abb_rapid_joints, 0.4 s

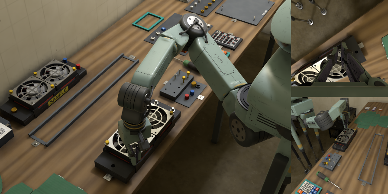R joints 28 109 -75 129 -66 89 -46, 488 230 79, 0 0 -100, 50 86 0, 7. Torso joints 575. Base. Camera 20 813 1025, 43 -59 -68, -80 -60 1
MoveAbsJ [27.9,108.6,-75.3,129.2,-66.5,89.1,-46.3], vmax, fine, tool0;
g_MoveTo 7.3;
Set_torso [574.6];
Set_base [0.0,0.0,0.0];

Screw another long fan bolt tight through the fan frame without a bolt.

MoveAbsJ [27.7,109.6,-76.1,128.1,-66.2,88.4,9.6], vmax, fine, tool0;
g_MoveTo 0.0;
Set_base [0.0,-0.1,0.0];
